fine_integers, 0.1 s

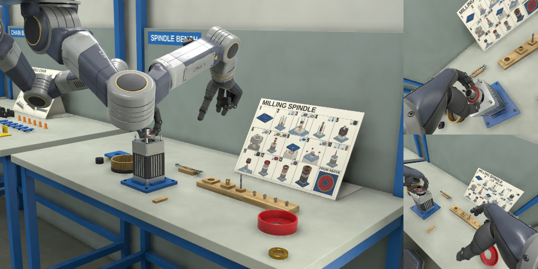R 464 -350 1153, -8 33 -94, 97 26 0, 96, tips 15 -12 123, 24 106 124, 6 106 126, -10 41 66, -22 39 59. L 524 -2 1032, 0 0 -100, -100 -1 0, 40, tips 16 -19 124, 24 -74 125, 6 -74 125, -10 -43 56, -22 -42 51. Base. Camera -468 -1222 1382, 70 68 -22, 70 -71 1
46370,-34963,115250,-17381,-22580,-3141,9600,1454,-1236,12251,2376,10553,12438,581,10612,12585,-976,4065,6564,-2172,3943,5923,52400,-184,103155,22274,-22120,42,3997,1565,-1873,12416,2408,-7355,12526,609,-7384,12529,-1022,-4302,5595,-2188,-4180,5082,0,0,0

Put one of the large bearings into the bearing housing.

46351,-34981,115236,-17387,-22588,-3143,9600,1460,-1237,12250,2380,10555,12458,586,10628,12583,-977,4067,6571,-2088,3974,5925,52344,-157,102054,22277,-22126,52,2497,1590,-2967,12264,2270,-6734,12429,599,-6839,12362,-1060,-4259,5557,-2147,-4177,5075,0,-2,0
